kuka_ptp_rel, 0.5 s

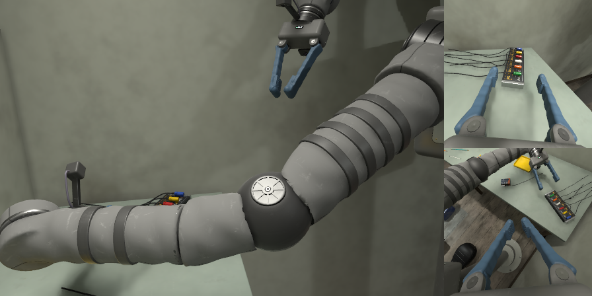R joints 157 -15 -130 102 33 37 -91, 326 271 310, -9 63 -77, 99 14 0, 18. L joints 16 61 2 50 -94 118 -136, 482 571 80, 44 -83 -34, -88 -47 0, 93. Camera -161 899 417, 71 -65 -28, -69 -73 -5

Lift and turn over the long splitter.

L: PTP_REL {A1 2.73, A2 -4.63, A3 -3.17, A4 -3.40, A5 -0.81, A6 -3.76, A7 -1.46}
L: GRIP(92.0)
